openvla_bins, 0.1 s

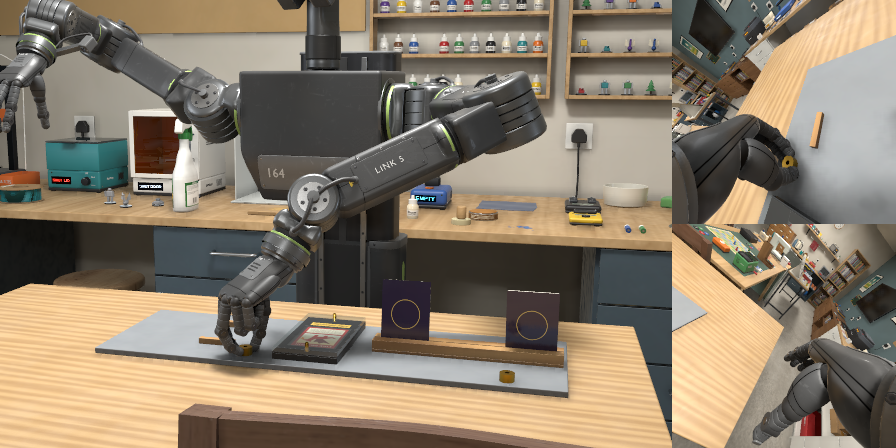R -503 -161 1337, 0 99 17, -34 16 -93, 81, tips 13 -10 103, 18 89 104, 3 90 105, -11 90 102, -24 88 86. L -117 155 1060, 0 99 17, 84 -9 53, 12, tips 13 -26 104, 20 -49 105, 6 -51 105, -8 -35 50, -18 -34 45. Base. Camera 354, 0 -99 -17

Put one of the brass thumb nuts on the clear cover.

128 128 128 128 128 128 255 128 128 128 128 128 128 128 128 128 128 128 128 128 128 128 128 120 127 128 128 128 0 128 128 128 128 128 128 128 128 128 128 128 128 128 128 128 128 128 128
